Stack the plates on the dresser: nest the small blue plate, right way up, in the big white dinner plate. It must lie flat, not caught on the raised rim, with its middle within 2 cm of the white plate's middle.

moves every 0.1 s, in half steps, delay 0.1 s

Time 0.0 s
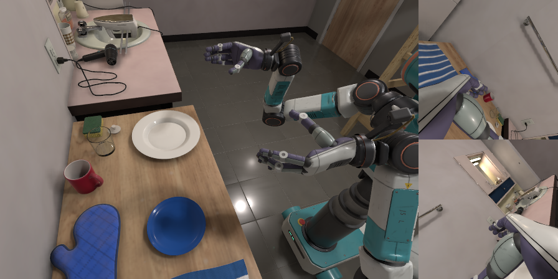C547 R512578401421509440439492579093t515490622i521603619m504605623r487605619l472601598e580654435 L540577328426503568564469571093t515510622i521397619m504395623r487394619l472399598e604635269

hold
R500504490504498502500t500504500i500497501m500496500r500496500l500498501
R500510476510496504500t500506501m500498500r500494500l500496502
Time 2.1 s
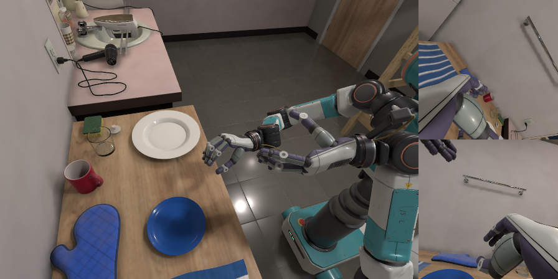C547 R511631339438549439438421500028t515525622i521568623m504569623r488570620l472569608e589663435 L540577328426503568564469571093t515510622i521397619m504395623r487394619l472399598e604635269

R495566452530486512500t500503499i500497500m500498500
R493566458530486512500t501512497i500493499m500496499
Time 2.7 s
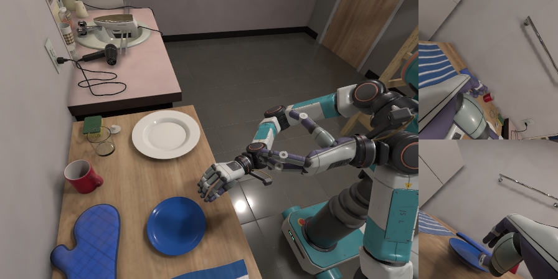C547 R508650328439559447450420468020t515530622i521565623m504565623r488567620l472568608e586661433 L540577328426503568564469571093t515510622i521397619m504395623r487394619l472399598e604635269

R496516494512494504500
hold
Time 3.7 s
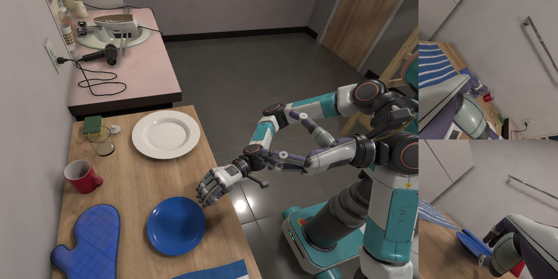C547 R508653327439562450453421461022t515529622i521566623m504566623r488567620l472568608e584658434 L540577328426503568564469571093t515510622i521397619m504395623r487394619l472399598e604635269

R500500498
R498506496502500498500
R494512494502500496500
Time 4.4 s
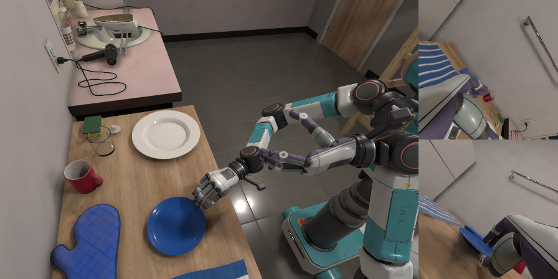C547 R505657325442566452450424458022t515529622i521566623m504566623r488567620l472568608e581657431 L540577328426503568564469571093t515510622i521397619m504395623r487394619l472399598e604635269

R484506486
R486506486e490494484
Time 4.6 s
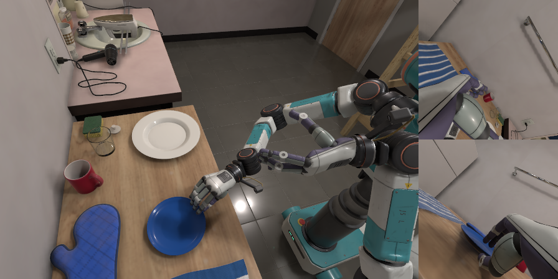C547 R503659324444568453448427457022t515529622i521566623m504566623r488567620l472568608e579655430 L540577328426503568564469571093t515510622i521397619m504395623r487394619l472399598e604635269

R488506488
R490504492i500499500m500498500r500497500l500499500
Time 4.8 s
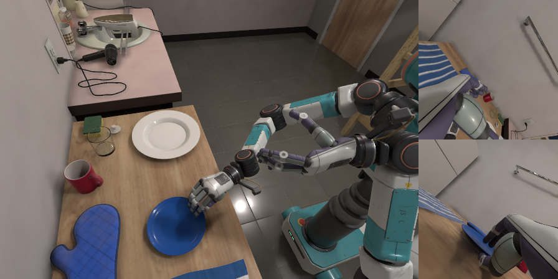C547 R501660322444568453448427456020t515531621i521566623m504566623r488567620l472568608e578654427 L540577328426503568564469571093t515510622i521397619m504395623r487394619l472399598e604635269

R494506494t500501500m500499500r500495500l500495500
R496510498t501510497i500494499m500497499r500495500l500494500
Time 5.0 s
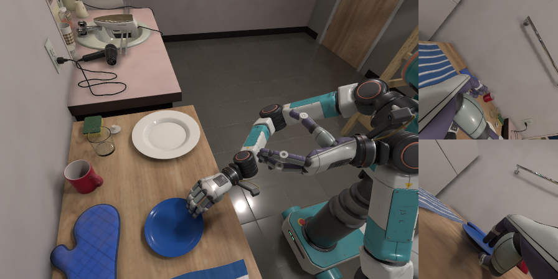C547 R500660321444568453448427456019t516532621i521565623m504565623r488565620l472567608e577654426 L540577328426503568564469571093t515510622i521397619m504395623r487394619l472399598e604635269

R500512500t502521492i499488497m500494498
R502508502t502522490i499487496m500493497
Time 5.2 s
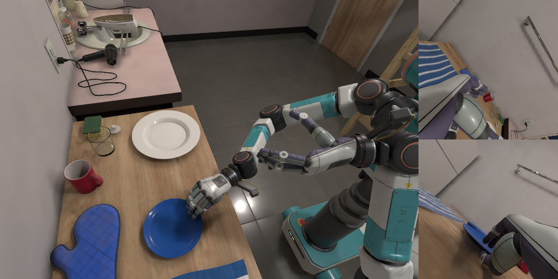C547 R499661321444568453447427456010t516538620i521562622m504564622r488562620l472563608e578655426 L540577328426503568564469571093t515510622i521397619m504395623r487394619l472399598e604635269

R504502502t503523487i499486495m500493497
R504502502t503522486i500483493m500494497
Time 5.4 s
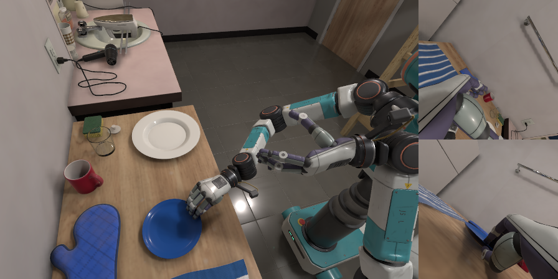C547 R500662321444568453447427456001t517544618i520559622m504560621r488561620l472562608e578656426 L540577328426503568564469571093t515510622i521397619m504395623r487394619l472399598e604635269

R504502502t503524485i500481493m500492497r500499500
Rt503523486i499479493r500496500l500497500
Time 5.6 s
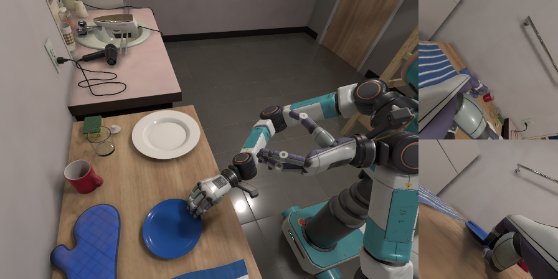C547 R500662321444568453448427456000t517545617i521559622m504559620r488561620l472562608e579656426 L540577328426503568564469571093t515510622i521397619m504395623r487394619l472399598e604635269

Rt503524485i498479492m501492497
Rt504525484i500478491m501491497r500496500l500496500
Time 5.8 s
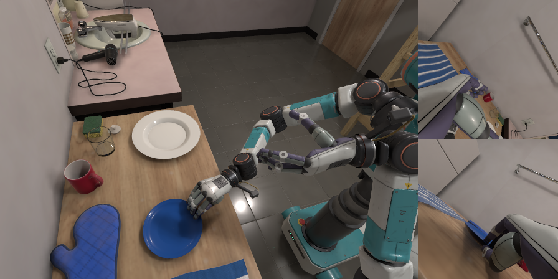C547 R500662321444568453448427457000t516545618i518559622m504559621r488559620l472560608e579656426 L540577328426503568564469571093t515510622i521397619m504395623r487394619l472399598e604635269

Rt505527484i502477491m501490497r501493497
hold
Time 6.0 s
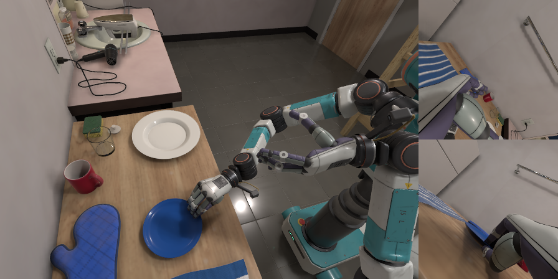C547 R500662321444568453448427456000t516545618i519558622m504558621r488559620l472559608e579656426 L540577328426503568564469571093t515510622i521397619m504395623r487394619l472399598e604635269

R500498500500500500500
R500492500498500502500t503528482i499478491r500496498l501499500
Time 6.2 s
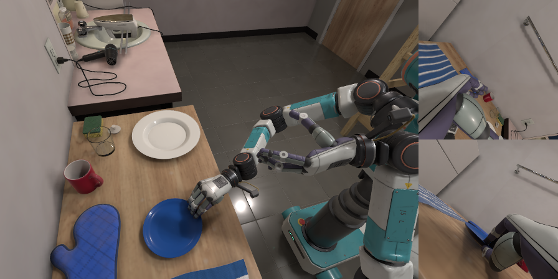C547 R500662321444568453448427456000t517545618i521558622m504558622r488557619l472557608e579656426 L540577328426503568564469571093t515510622i521397619m504395623r487394619l472399598e604635269

R500480502496502504500
R502464502494502508500
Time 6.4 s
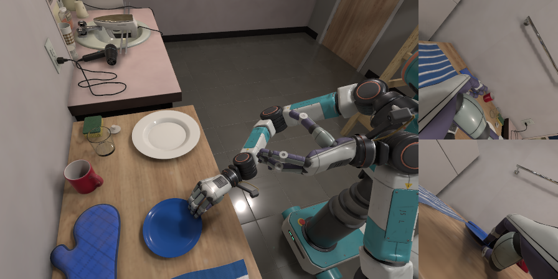C547 R500661321443567452449426457000t517545619i521558622m504557622r488557619l472557607e579657426 L540577328426503568564469571093t515510622i521397619m504395623r487394619l472399598e604635269

R502450504490500512500
R500438508486500514500
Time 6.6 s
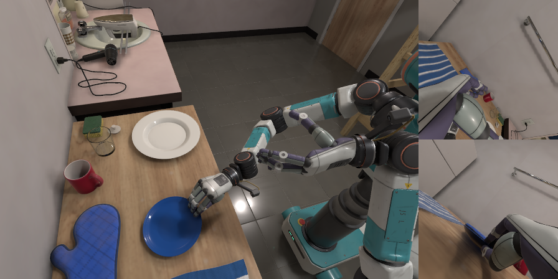C547 R500658321441564452450424459000t517545618i520558622m504557622r488557619l473557607e580657426 L540577328426503568564469571093t515510622i521397619m504395623r487394619l472399598e604635269

R500432512486500516500t502525484i499476490r500498499
R498430516486500518500
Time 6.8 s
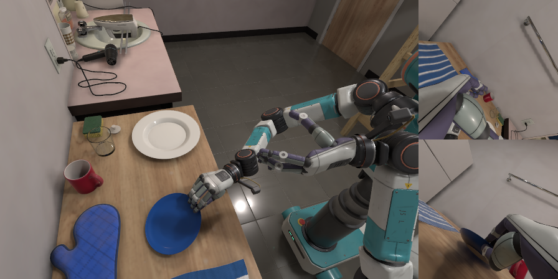C547 R500651322438559448454419463000t518547617i520559622m504557622r488557619l473557607e581658426 L540577328426503568564469571093t515510622i521397619m504395623r487394619l472399598e604635269

R496436516488500516500e504502504
R496454514490500512500t501523485m500491495e502500504
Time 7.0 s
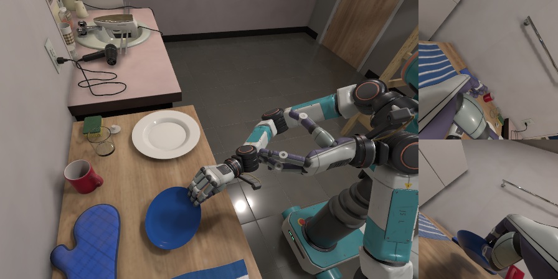C547 R500644324434552446460415467000t518547617i522559622m504557622r488557619l473557607e581659427 L540577328426503568564469571093t515510622i521397619m504395623r487394619l472399598e604635269

R498470510e502504500
R500488504496500504500e504506498
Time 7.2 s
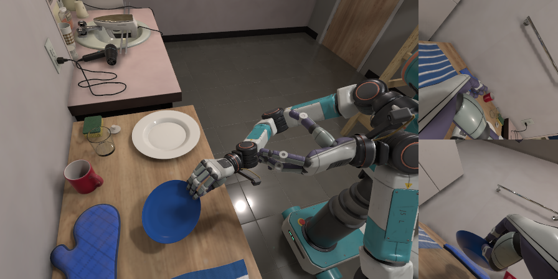C547 R499638326432547444464412470000t518547617i522559622m504557622r487557619l473557607e581659427 L540577328426503568564469571093t515510622i521397619m504395623r487394619l472399598e604635269

R500496502498500502500e502504498
hold
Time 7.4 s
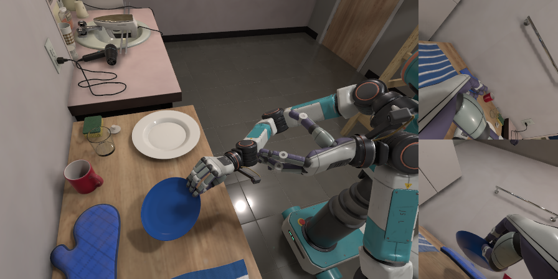C547 R499637326431546443465411471000t518547617i522559622m504557622r487557619l473557607e582659427 L540577328426503568564469571093t515510622i521397619m504395623r487394619l472399598e604635269

R502498500
hold
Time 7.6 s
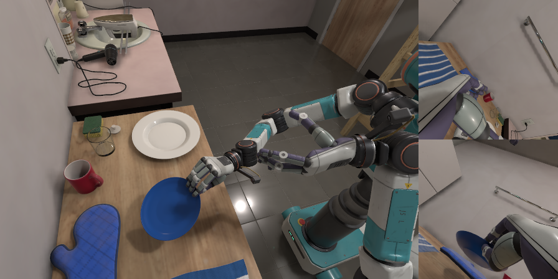C547 R499637326432546443464411471000t518547617i522559622m504557622r487557619l473557607e582659427 L540577328426503568564469571093t515510622i521397619m504395623r487394619l472399598e604635269

R500496508498504502500
R498496524498510502500
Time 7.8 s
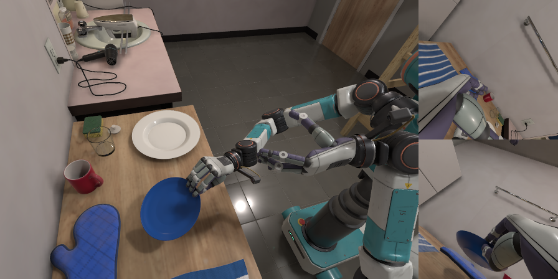C547 R499637326431546444464411471000t518547617i522559622m504557622r487557619l473557607e582660427 L540577328426503568564469571093t515510622i521397619m504395623r487394619l472399598e604635269

R495498546500516502500t501523486m501490495
R489498566500524502500
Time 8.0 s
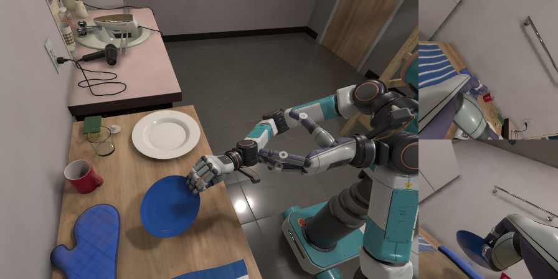C547 R498637328430545445464411473000t518547617i522559622m504557622r487557619l473557607e583661428 L540577328426503568564469571093t515510622i521397619m504395623r487394619l472399598e604635269

R487498580500530502500e526516524
R487498590500534502500e528514524
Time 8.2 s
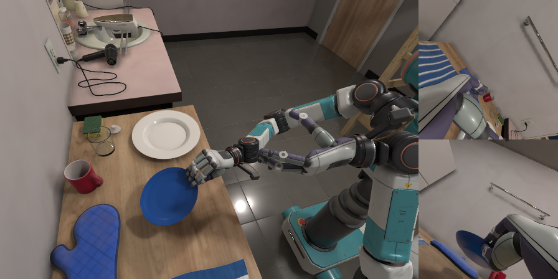C547 R496637338424545454461411477000t518547617i522559622m504557622r487557619l473557607e587663432 L540577328426503568564469571093t515510622i521397619m504395623r487394619l472399598e604635269

R485496596500536502500
R483498596498538500500
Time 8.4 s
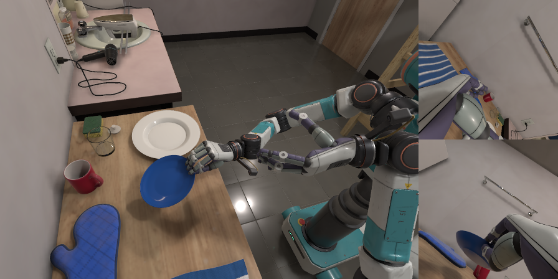C547 R495637349418545465458411482000t518547617i522559622m504557622r487557619l473557607e590665434 L540577328426503568564469571093t515510622i521397619m504395623r487394619l472399598e604635269

R483498596498538500500
R483498596500538502500t500523487i498475490e518508514
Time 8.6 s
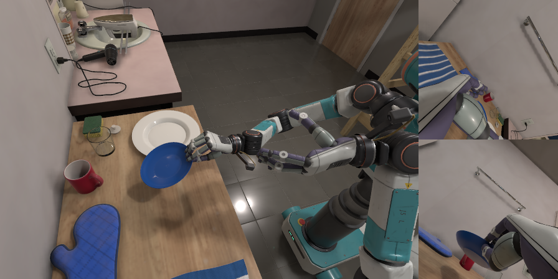C547 R492637360414546476456411489000t518546617i522559622m504557622r487557619l473557607e593667435 L540577328426503568564469571093t515510622i521397619m504395623r487394619l472399598e604635269

R483498594502536502500e514504512
R483498590500534502500e512506506
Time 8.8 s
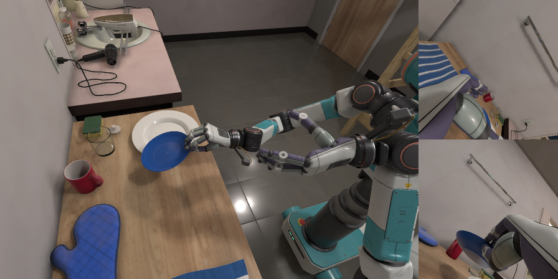C547 R490637371412545489455411495000t517546618i521559622m504557621r487557619l473557607e595667437 L540577328426503568564469571093t515510622i521397619m504395623r487394619l472399598e604635269

R487502580500532500500
R487506570500528498500
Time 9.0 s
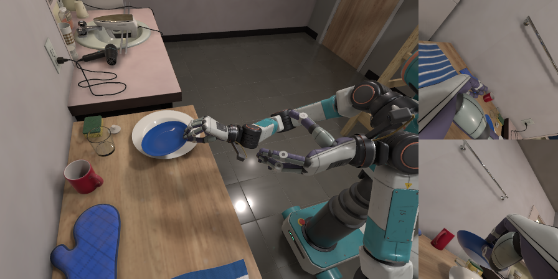C547 R489637381411545500455411501000t517546618i520558622m504556621r487557619l473557607e596667438 L540577328426503568564469571093t515510622i521397619m504395623r487394619l472399598e604635269

R489516556500522494500
R493530540500516488500
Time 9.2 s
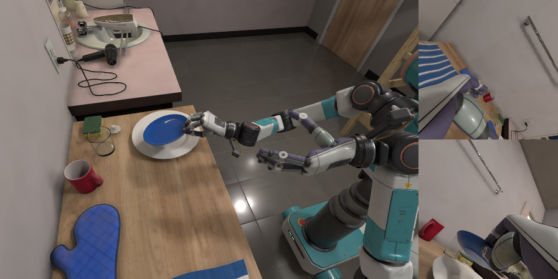C547 R487638387412546507454411504000t517546618i520558622m504556621r487557619l473557607e596668437 L540577328426503568564469571093t515510622i521397619m504395623r487394619l472399598e604635269

R494542524498512480500i500476490r501499500
R494546514496506474500e494494502
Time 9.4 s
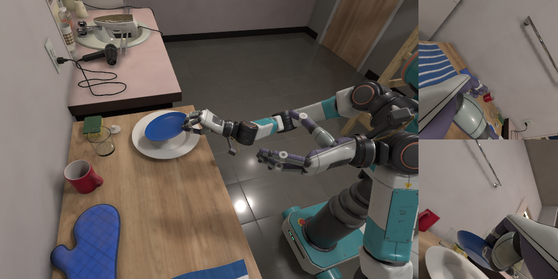C547 R486643393416553513448415508000t517546618i520558622m504556621r487557619l473557607e597668437 L540577328426503568564469571093t515510622i521397619m504395623r487394619l472399598e604635269

R494546508496502474500e492490506
R496540504498502478500
